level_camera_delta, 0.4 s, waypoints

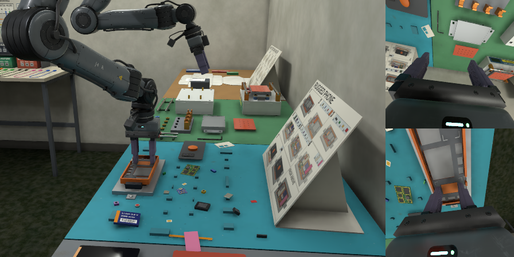R -143 416 984, 0 100 0, -100 0 7, 40. L 47 198 1335, 34 94 -3, 7 0 100, 94. Base. Camera 458, 0 31 95, 100 -1 0

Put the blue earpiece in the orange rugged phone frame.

R508485499500504500500 L500500500500500500500
